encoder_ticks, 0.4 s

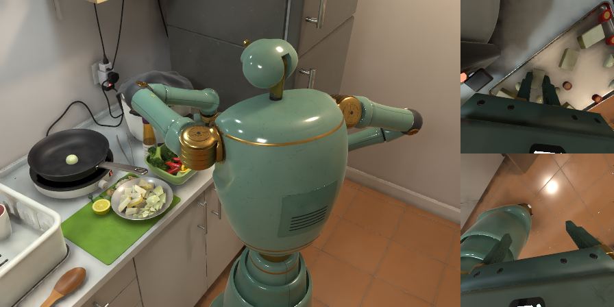R joints -16 74 -37 136 50 -77 85, 182 -321 711, 0 0 -100, 0 -100 0, 110. L joints 106 21 -113 106 97 -74 93, 484 52 880, 22 -7 -97, -30 -95 0, 22. Torso joints 287. Base. Camera -798 551 1869, 71 -33 -61, -41 -91 1
1864,2893,1628,3597,2620,1175,3011,110,3255,2290,758,3256,3154,1202,3104,22,287,0,0,2048

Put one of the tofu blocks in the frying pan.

1864,2893,1628,3598,2619,1175,3011,110,3299,2309,769,3294,3198,1180,3113,21,287,0,0,2048
